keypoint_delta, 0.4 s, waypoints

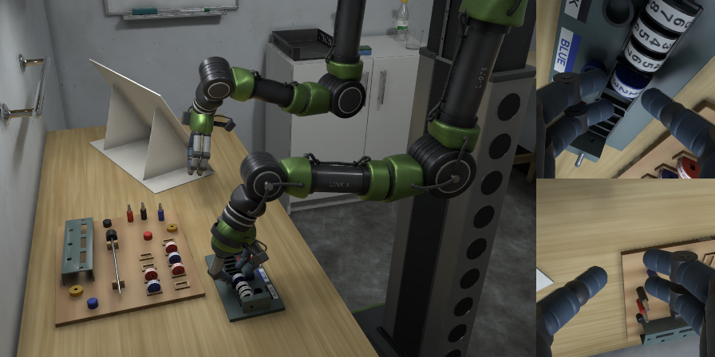R -178 600 1194, -17 95 -28, 36 -20 -91, 27, tips 0 -23 146, 12 21 146, -12 22 146. L -58 672 870, 1 96 28, -77 19 -61, 22, tips 0 21 145, 12 -22 147, -12 -16 144. Base. Camera 710, 0 47 88, 100 -1 0

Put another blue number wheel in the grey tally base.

R500500500498501504502499496t500500500i500500500m500500500 L445464537491503479499507485t500501501i500500500m500494503 B500500500
